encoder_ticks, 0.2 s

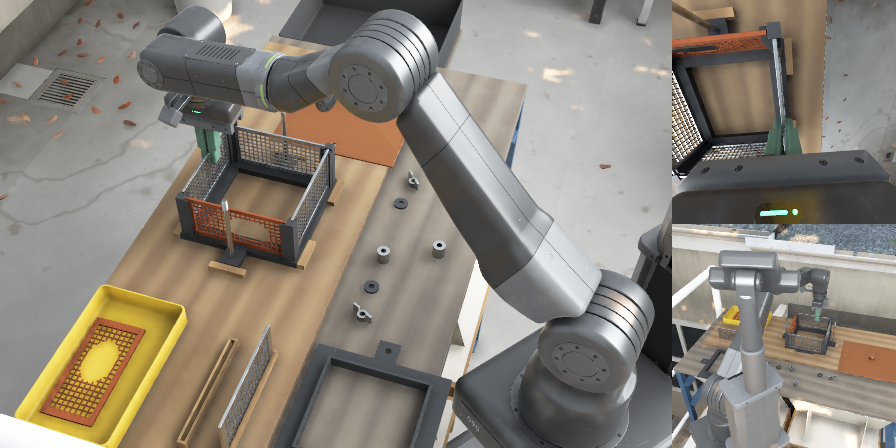R joints 64 54 48 0 79 -102, 288 -626 947, 0 0 -100, 61 -79 0, 3. Torso joints 418. Camera 689 357 1894, -37 -57 -73, -83 55 -1
2780,2660,2589,2047,2942,889,3,418

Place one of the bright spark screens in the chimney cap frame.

2781,2663,2591,2048,2937,889,20,418
